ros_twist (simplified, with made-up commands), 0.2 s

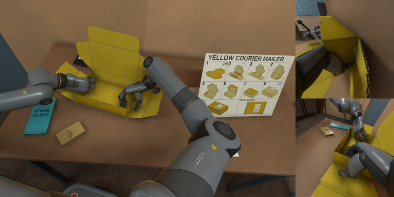R 523 -90 33, -37 0 -93, -2 100 1, 41, tips 16 18 123, 26 76 124, 6 76 124, -15 77 121. L 584 145 27, 80 7 -60, -3 100 8, 0, tips 17 -39 123, 24 -52 125, 6 -52 123, -13 -50 120. Base. Camera 128 -215 654, 60 8 -80, 27 -96 11

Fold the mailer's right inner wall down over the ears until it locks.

right_twist: {linear: {x: 0.000, y: 0.000, z: 0.000}, angular: {x: 0.00, y: 0.00, z: 0.00}}
right_gripper: {position: 0.044}
right_thumb: {thumb_x: 0.005, thumb_y: -0.003, thumb_z: 0.000}
right_index: {index_x: 0.000, index_y: 0.000, index_z: 0.000}
right_middle: {middle_x: 0.000, middle_y: 0.000, middle_z: 0.000}
right_ring: {ring_x: 0.000, ring_y: 0.000, ring_z: 0.000}
left_twist: {linear: {x: 0.000, y: 0.000, z: 0.000}, angular: {x: 0.00, y: 0.00, z: 0.00}}
left_gripper: {position: 0.000}
left_thumb: {thumb_x: 0.000, thumb_y: 0.000, thumb_z: 0.000}
left_index: {index_x: 0.000, index_y: 0.000, index_z: 0.000}
left_middle: {middle_x: 0.000, middle_y: 0.000, middle_z: 0.000}
left_ring: {ring_x: 0.000, ring_y: 0.000, ring_z: 0.000}
cmd_vel: {linear: {x: 0.000, y: 0.000}, angular: {z: 0.00}}
